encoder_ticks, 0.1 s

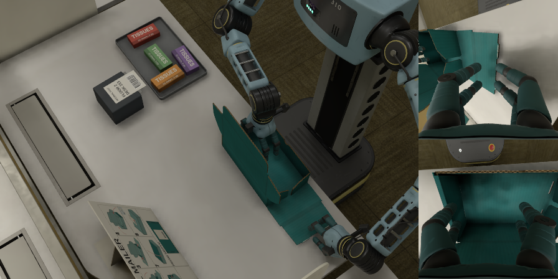R joints 46 -1 -71 86 -137 102 167, 376 82 835, 0 0 -100, 5 100 0, 104, tips 18 -60 131, 19 60 131, -19 60 131, -19 -60 131. L joints 29 68 -54 66 123 -76 -116, 399 396 787, -4 -67 -74, 4 74 -67, 23, tips 18 19 131, 19 -19 131, -19 -19 131, -19 19 131. Torso joints 711. Base. Camera 948 687 2316, -27 -41 -87, -82 57 -2
2571,2037,1243,3027,494,3203,3951,104,18,-60,131,19,60,131,-19,60,131,-19,-60,131,2378,2823,1435,2796,3448,1188,723,23,18,19,131,19,-19,131,-19,-19,131,-19,19,131,711,0,0,2048

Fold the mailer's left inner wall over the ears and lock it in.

2561,2039,1232,3008,484,3177,3943,104,18,-60,131,19,60,131,-19,60,131,-19,-60,131,2378,2823,1435,2796,3448,1188,723,22,18,19,131,19,-19,131,-19,-18,131,-19,19,131,711,0,0,2048
